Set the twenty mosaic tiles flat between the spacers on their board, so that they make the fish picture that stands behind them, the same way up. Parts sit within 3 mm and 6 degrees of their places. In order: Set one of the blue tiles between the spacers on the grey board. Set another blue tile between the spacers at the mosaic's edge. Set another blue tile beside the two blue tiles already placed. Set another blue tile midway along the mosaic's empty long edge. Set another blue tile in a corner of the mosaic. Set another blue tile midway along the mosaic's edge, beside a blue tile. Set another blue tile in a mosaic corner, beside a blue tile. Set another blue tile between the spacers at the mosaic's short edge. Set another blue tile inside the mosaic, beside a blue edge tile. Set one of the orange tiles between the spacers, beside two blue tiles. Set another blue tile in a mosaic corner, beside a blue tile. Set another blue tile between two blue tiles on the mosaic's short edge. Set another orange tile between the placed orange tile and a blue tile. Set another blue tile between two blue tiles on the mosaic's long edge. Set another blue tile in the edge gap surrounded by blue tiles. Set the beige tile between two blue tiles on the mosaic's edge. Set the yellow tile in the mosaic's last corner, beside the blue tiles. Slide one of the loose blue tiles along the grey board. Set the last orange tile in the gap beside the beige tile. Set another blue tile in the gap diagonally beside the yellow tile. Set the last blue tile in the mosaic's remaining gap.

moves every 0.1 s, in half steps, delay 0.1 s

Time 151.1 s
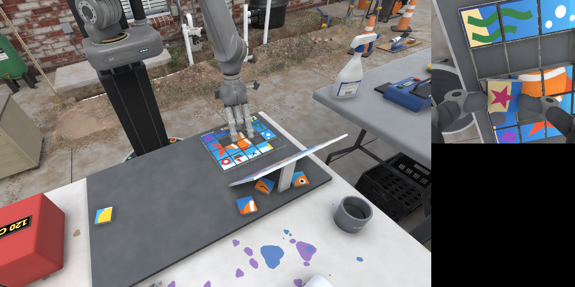C545 R510637419501600494527494404039t500468658i530616664m500530661r470614665e466484453

R526514521500480498500
R510510509500490498500
hold
hold
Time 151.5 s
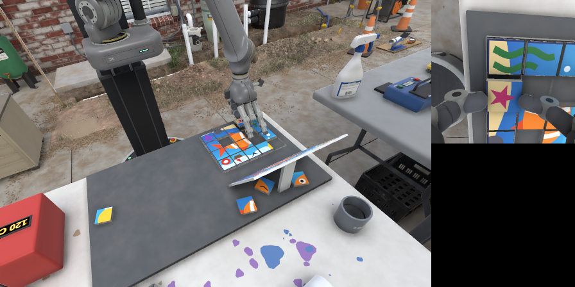C545 R517641425503600494544493411039t500468658i530616664m500530661r470614665e469487454

hold
R498508500500500500500
R499518498
R499518498
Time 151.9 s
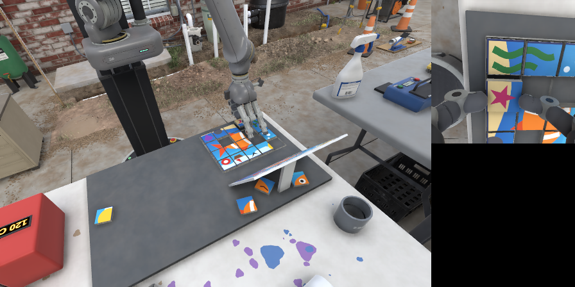C545 R516641425503600494544493411039t500468658i530616664m500530661r470614665e469488454

R500512500
hold
hold
hold
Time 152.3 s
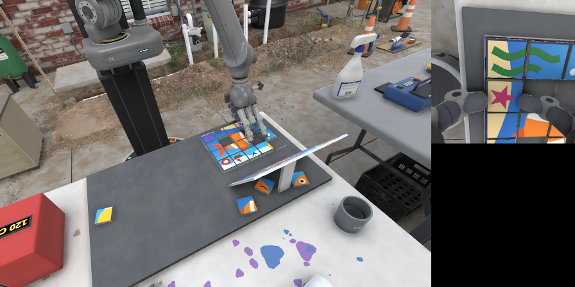C545 R516644425503600494544493411039t500468658i530616664m500531661r470614665e470490453

Rt500501499i500501499m500498499
Rt500499500i500501500m500499500
Rt500498500i500501500m500502500
Rt500498500
Ri500503497r500503498
Ri500505496r500507495
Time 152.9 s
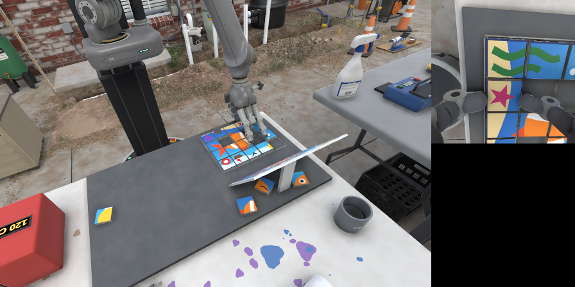C545 R516644425503600494544493411042t500467658i530617664m500532661r470614665e470490453

Rm500500499r500508494
Ri500508493r500507495
hold
Ri500504496r500502498
Ri500505496r500501499
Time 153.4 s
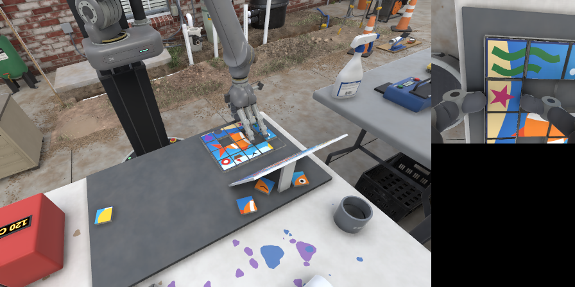C545 R516644425503600494544493411043t500466658i530621660m500532660r470624658e470490453

R500492500t500496501m500503501
R500478500
R491470494i500501499m500503501
R480476483
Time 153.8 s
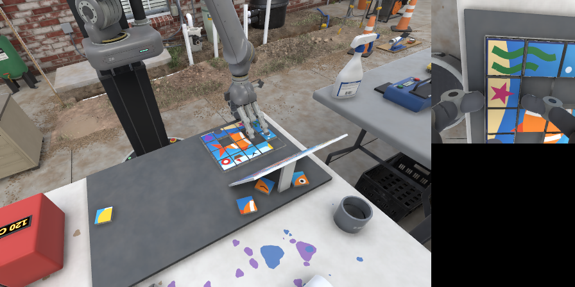C545 R516640424503600494544493411048t500463659i530625657m500535661r470625657e468487454

R463482466500502500500
R446484452500504500500
R431484438502504500500
R417486428501506502500
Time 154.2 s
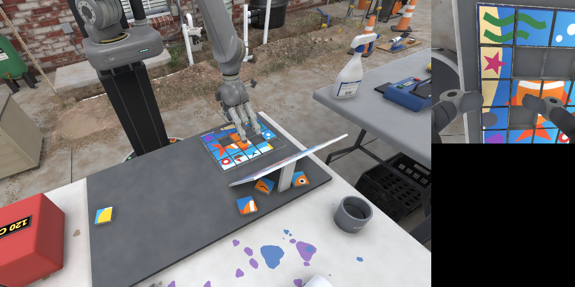C545 R507637416503600494543493410049t500463659i530625657m500535661r470625657e464483449

R412488423500506502500
R412490423500506500500
R410492421502506500500
R410494421502506500500
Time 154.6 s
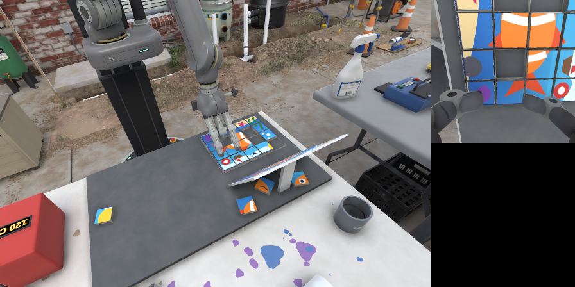C545 R487634399503600494539494408049t500463659i530625657m500535661r470625657e453478437

R412494423500506500500
R412496423500506502500
R412498423500506502500
R412498423500506500500
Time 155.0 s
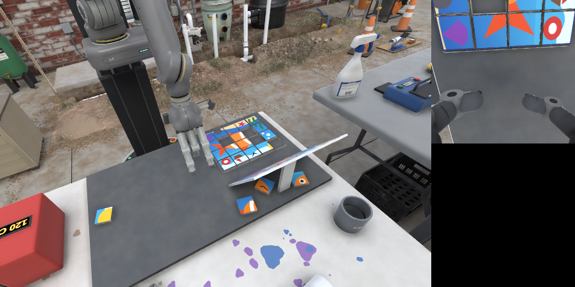C545 R467633381502600495535494406049t500463659i530625657m500535661r470625657e441477424

R412498423502506500500
R412500423502506500500
R410502421500506500500
R410504421500506502500
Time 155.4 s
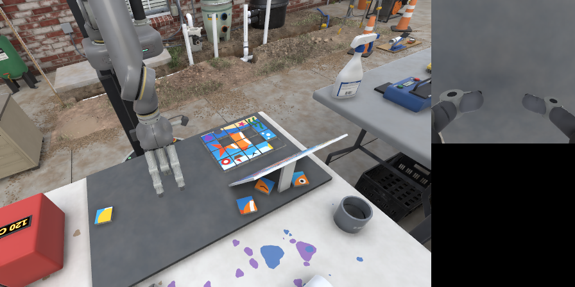C545 R447633364502600496531495405049t500463659i530625657m500535661r470625657e427478413

R412506423500506502500
R412506423500506500500
R412508423500506500500
R412510423500506500500
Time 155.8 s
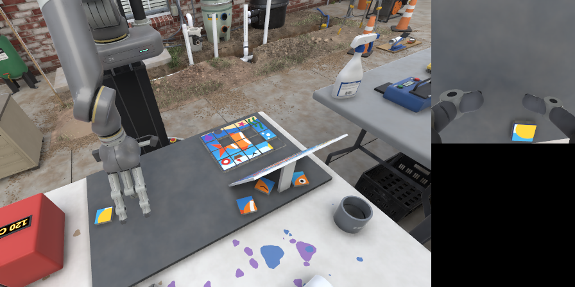C545 R427634346501600496526496404049t500463659i530625657m500535661r470625657e415482404

R420512429500504500500
R432512440498504500500
R449512455498504501500
R466512471
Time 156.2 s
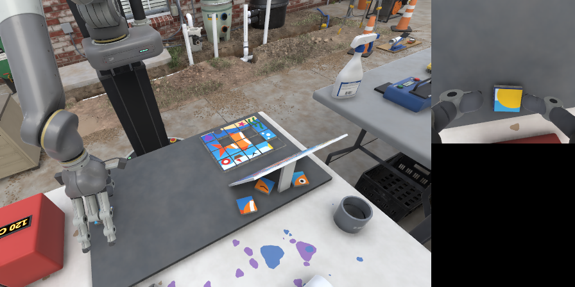C545 R410637331501600496523496403049t500463659i530625657m500535661r470625657e404490396

R481510485500502500500
hold
hold
R502500500
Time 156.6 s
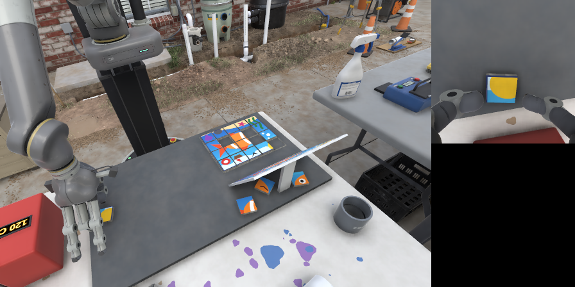C545 R407639328501600497522496402049t500463659i530625657m500535661r470625657e401493393

hold
R500508500
R500522502
R500528502
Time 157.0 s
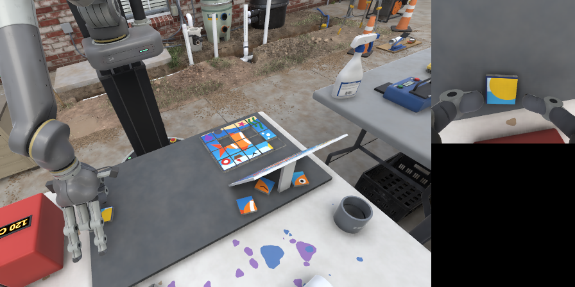C545 R407640328501600496522496402049t500463659i530625657m500535661r470625657e401494393

R500522502
R500512500
R500506500
hold
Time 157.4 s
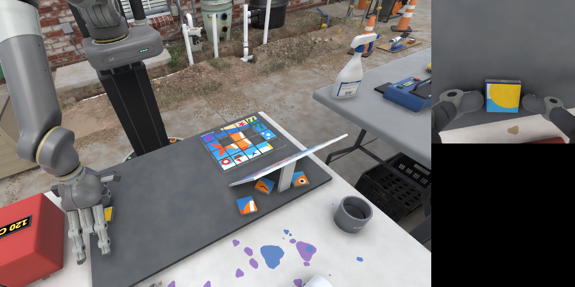C545 R407645329501600496522496402049t500463659i530625657m500535661r470625657e401497391

hold
hold
Rt500505499m500495499
hold
hold
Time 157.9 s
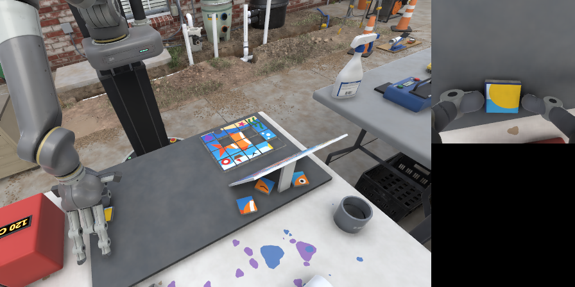C545 R407645329501600496522496402043t500465659i530625657m500532660r470625657e401497391

Rm500495499
Rt500506500m500495500
Rt500503499i500497502m500498499r500498502
Ri500495504r500495505
Ri500494505
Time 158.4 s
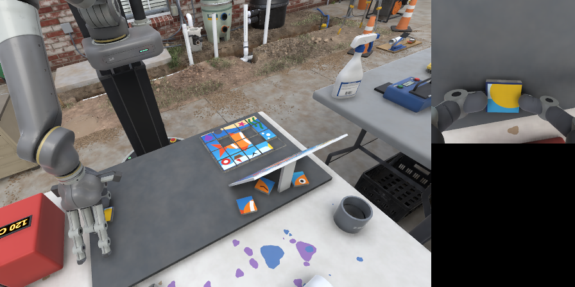C545 R407644329501600496522496402039t500468659i530623658m500530661r470624658e401497391

Ri500495504
Ri500495504
hold
hold
R500484500
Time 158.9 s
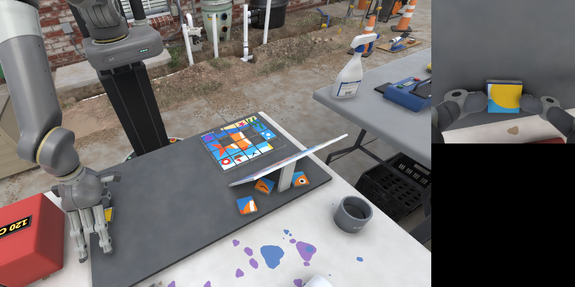C545 R407644329501600496522496402039t500468658i530616664m500531660r470618663e401497391

R504470501
R517470508500504500500
R531480516500510500500
R555486526500516500500i500499501r500501499
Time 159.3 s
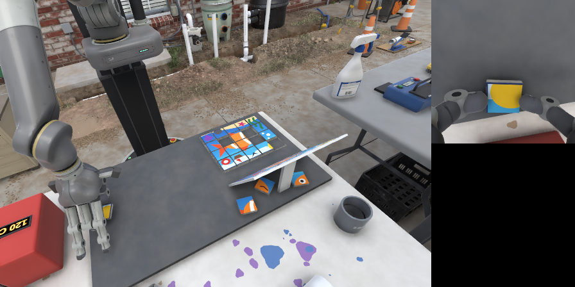C545 R409639330501600496519496402039t500468658i530616664m500531660r470618663e404492394

R574486534500520502500
R590486544500524502500
R599488549500526500500
R601490549498526500500
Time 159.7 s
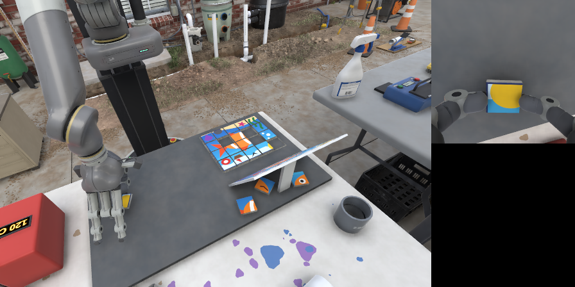C545 R424637337500600496505496400039t500468658i530615665m500531660r470616664e414489399

R603492550500528500500
R605492550500528500500
R603494550500526500500
R603496550500526500500
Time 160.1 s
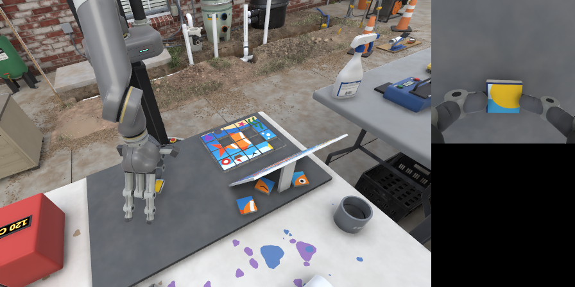C545 R447635348499600495483495402039t500468658i530615665m500531660r470616665e432486408

R603498550500528500500
R603498550500528502500
R603498550498526501500
R603500550498526500500
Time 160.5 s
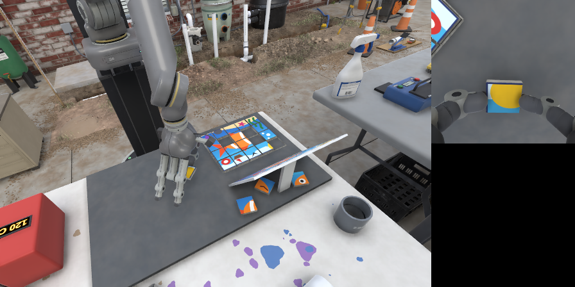C545 R473634361497600495460494408039t500468658i530615665m500531660r470616665e452488423

R603502550500528500500
R604502548500528500500
R603504550498528500500
R603504550498526500500
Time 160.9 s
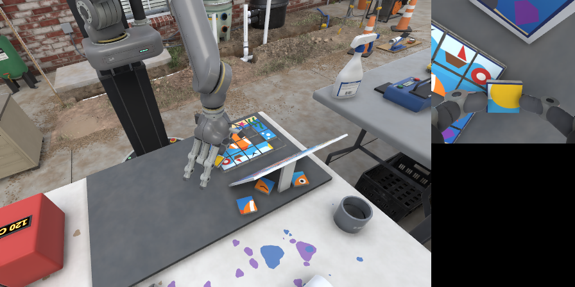C545 R494634370496600495443494418039t500468658i530615665m500531660r470616665e463493432

R603504550498526500500
R603508550500528500500
R603510550500528500500
R602510547498526500500
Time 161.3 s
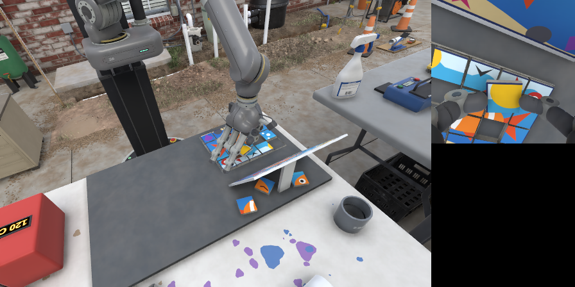C545 R520636383494600496425493434039t500468658i530615665m500531660r470616665e476505446

R598512546498526500500
R587514542500524500500
R570514533500518500500
R548512522500512498500
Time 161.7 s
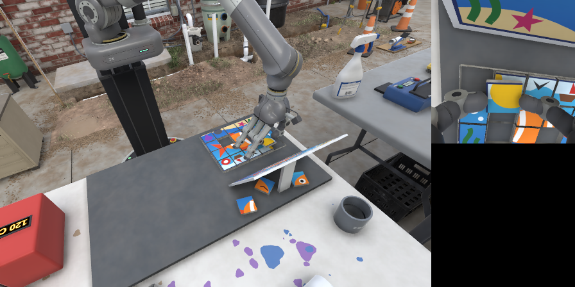C545 R540639393492600496414491450039t500468658i530615665m500531660r470616665e483519452

R530512513500508498500
R513506505500504498500
hold
R500498500
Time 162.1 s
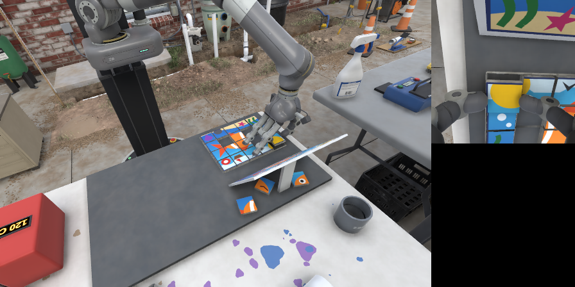C545 R546641396492600497411492455039t500468658i530615665m500531660r470616665e484524452

hold
hold
R499504498
R499506494500502498500
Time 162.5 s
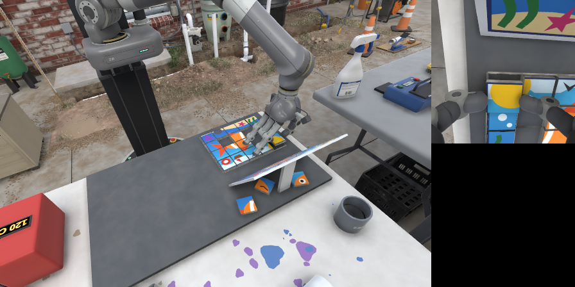C545 R546641396493600497411492455039t500468658i530615665m500531660r470616665e484523452

R499510494
R499512498
R498510500
R500506500
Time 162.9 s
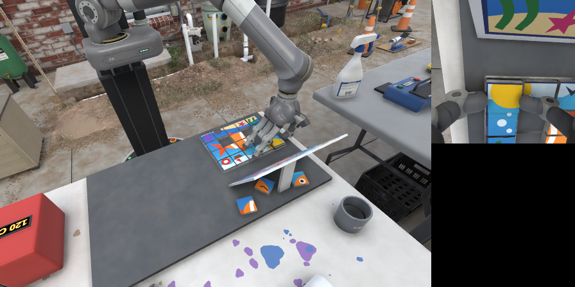C545 R546643395493600497411493456039t500468658i530615665m500531660r470616665e484525451

hold
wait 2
R498500500t500501500m500499500r500502499
Rt500499500m500499500r500501500
R500500500t500498500m500502500
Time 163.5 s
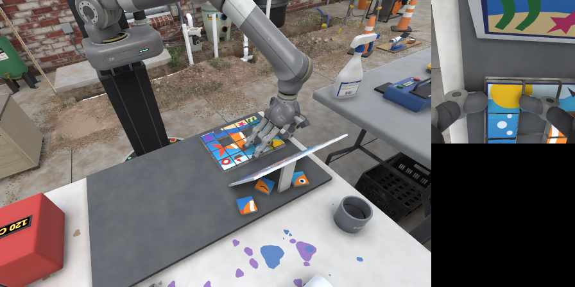C545 R546644395494600497411493456039t500468658i530615665m500531660r470616665e484525451

hold
Rt500498500i500504497r500502498
Ri500507495r500506495
Ri500507494r500505495
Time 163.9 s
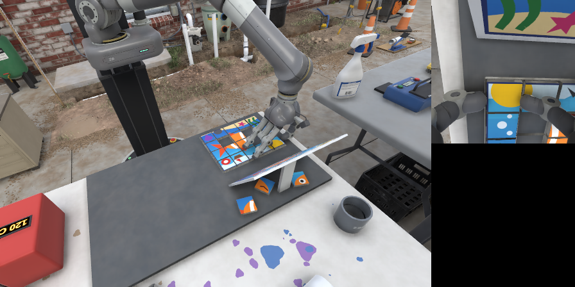C545 R546644395494600497411493456043t500466658i530615665m500532660r470616665e484526451

Ri500506495
Rr500505496
Rr500505496
Ri500501499
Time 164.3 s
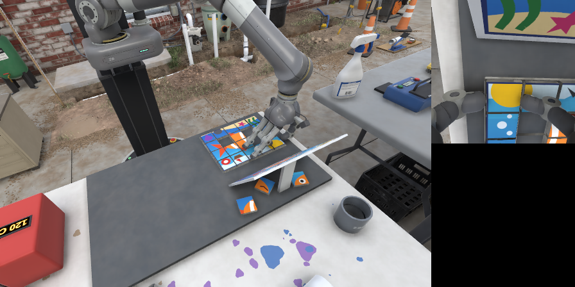C545 R546644395494600497411493456044t500466658i530624658m500533660r470617664e484526451

R500490500t500497501m500503501r500505496
R500474500
R504470501497494497500t500497501r500503497
R511480505493488494500
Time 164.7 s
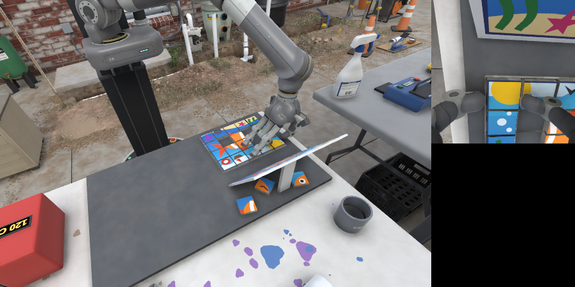C545 R546641395494600497411493456047t500464659i530625657m500534661r470622659e483524451

R520486511490480491500r500503497
R527486515485472486500
R535480519480466481500r500504496
R540476522477460478500
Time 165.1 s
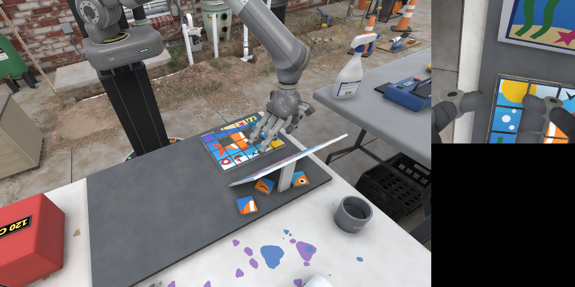C545 R551638397502599489418495443049t500463659i530625657m500535661r470622660e483516456

R546472522475456477500
R548472524473454477500r500504496
R546474523470456478500
R544476521470458478500
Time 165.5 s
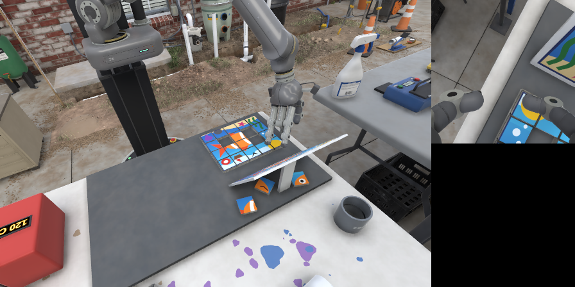C545 R561632401525593475441494420050t500463659i530625657m500535661r470622659e481505463

R543478519472462481500
R537480515475470484500
R529482515481476487500
R526486512484480488500
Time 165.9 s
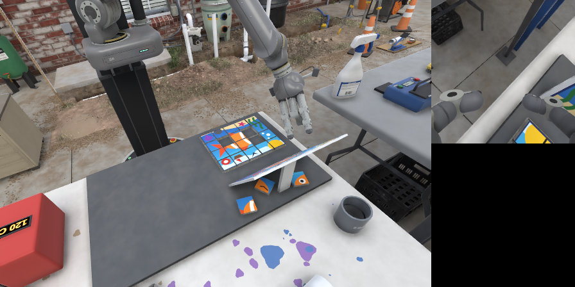C545 R571626405546582466465482408050t500463659i530625657m500535661r470622659e479500466

R517490506490488491500
R507496504497494495500
hold
hold
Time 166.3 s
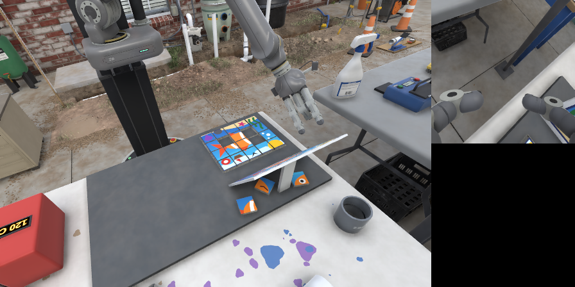C545 R575624408555576465473477406050t500463659i530625657m500535661r470622659e478499465

hold
R493482511
R486462523
R479442534
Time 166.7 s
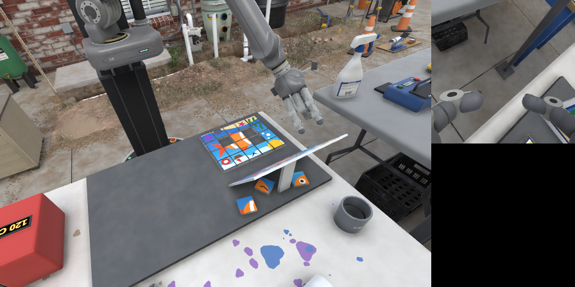C545 R575623408555576466473477406050t500463659i530625657m500535661r470622659e478498465

R475430543
R472418549
R470414555
R471420551
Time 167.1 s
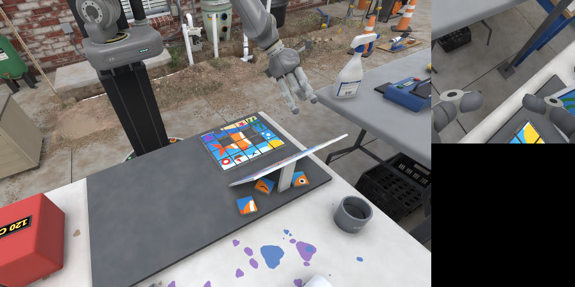C545 R568605419555576466473477406050t500463659i530625657m500535661r470622659e467480478

R475430543
R482444533
R488458526
R493478513
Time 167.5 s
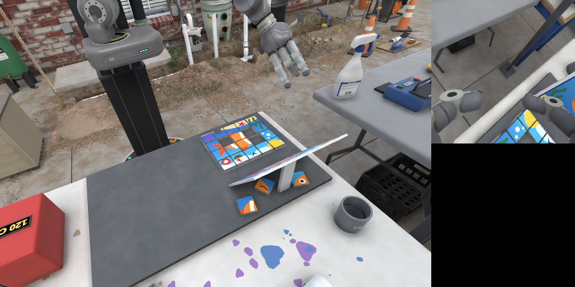C545 R564592427555576466473477406050t500463659i530625657m500535661r470622659e460473485

hold
hold
hold
B500500501
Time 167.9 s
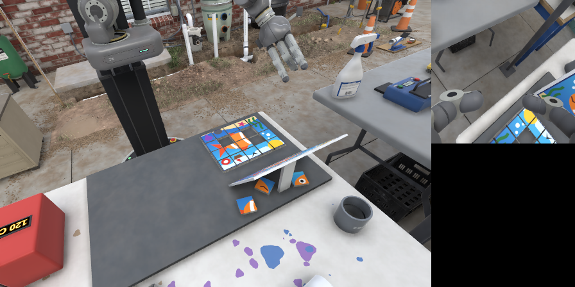C545 R563589429555576466473477406050t500462659i530625657m500535661r470622659e459472488

B503500509
B510500523
R501500502 B516501539
R501502502 B521501552
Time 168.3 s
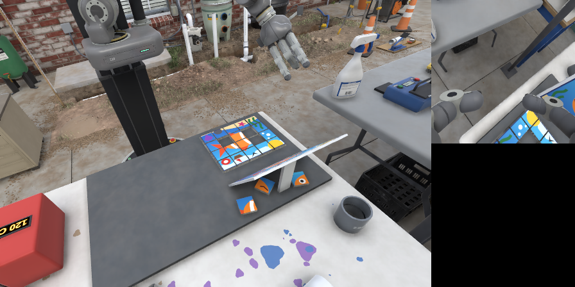C545 R565589433556576467476477406050t500462659i530625657m500535661r470622659e460472488

R501500504 B525501560
B527502565
R500500500 B527502567
B526501561
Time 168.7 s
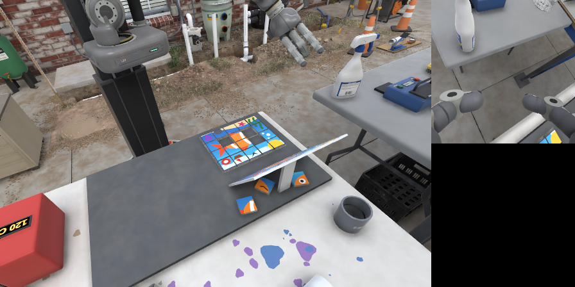C545 R579589459561576478494477403050t500462659i530625657m500535661r470622659e465472494

B522501553
B518501545
B512501530
R500498498 B506500513
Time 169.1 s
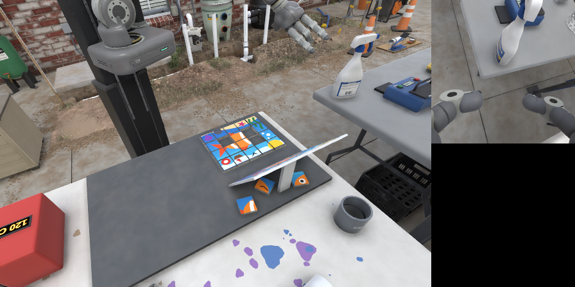C545 R587589484564576489510477403050t500462659i530625657m500535661r470622659e468472500

R500498492 B505500496
B511500480
B521500465
R503504495 B531499451
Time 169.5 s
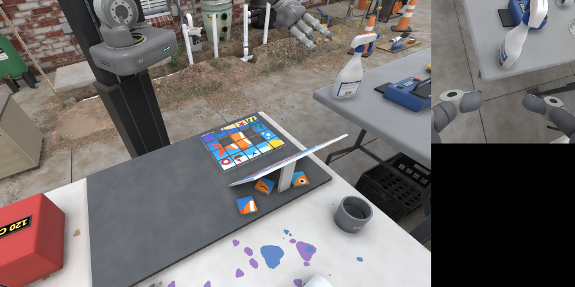C545 R590589481564576488510477403050t500462659i530625657m500535661r470622659e471472497

B537498440
R499500494 B541498433
R499498496500500500500 B543497432
B543497433
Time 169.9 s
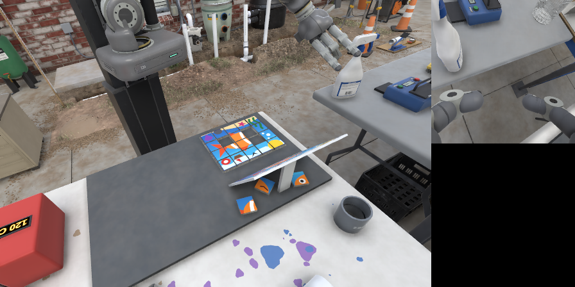C545 R600589437561576477493477403050t500462659i530625657m500535661r470622659e486472473

B540498439
B534498447
R499498506 B526499457
B518499472
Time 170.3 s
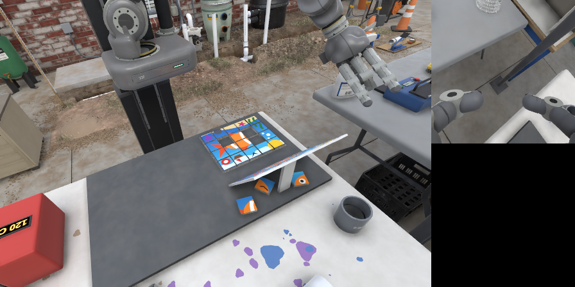C545 R602589382554576465473477407050t500462659i530625657m500535661r470622659e499472440

B509500487
R501498506
hold
hold
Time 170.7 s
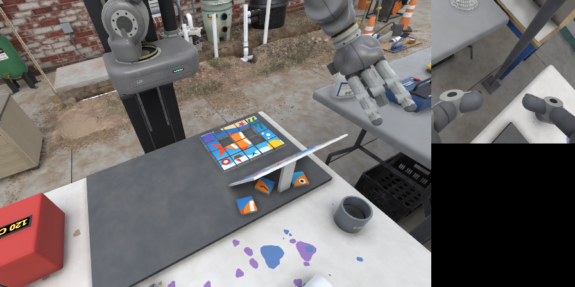C545 R602589373553576463470477408050t500462659i530625657m500535661r470622659e500472436

hold
hold
hold
hold
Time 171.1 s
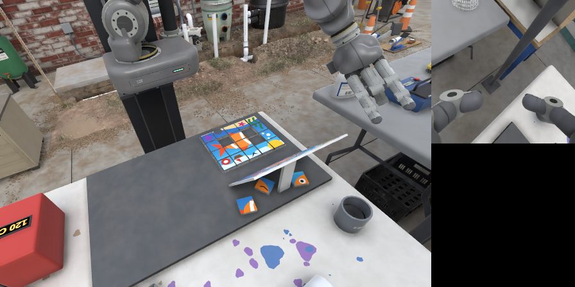C545 R602589374553576463470477408050t500462659i530625657m500535661r470622659e500472437

hold
R500498500e496504501
Re491510504
Re488514505
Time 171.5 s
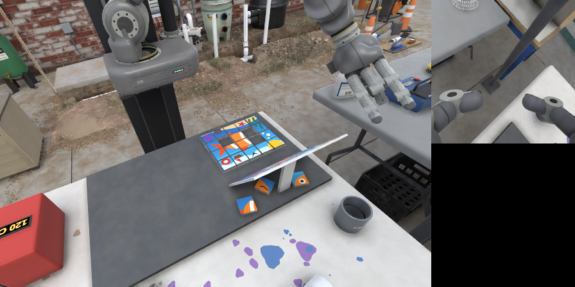C545 R602589374553576463470477408050t500462659i530625657m500535661r470622659e500472437

Re486516507
Re484520506
Re482524506
Re482524508
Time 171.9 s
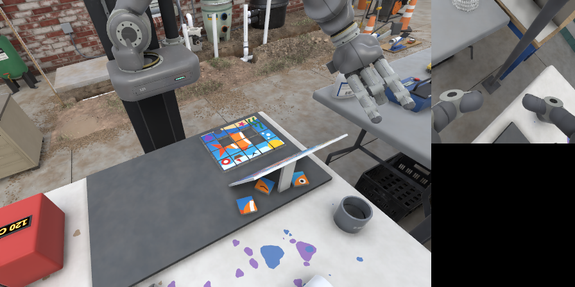C545 R602589374553576463470477408050t500462659i530625657m500535661r470622659e497476438

Re484526508
Re482526506
Re484526506
Re486522505
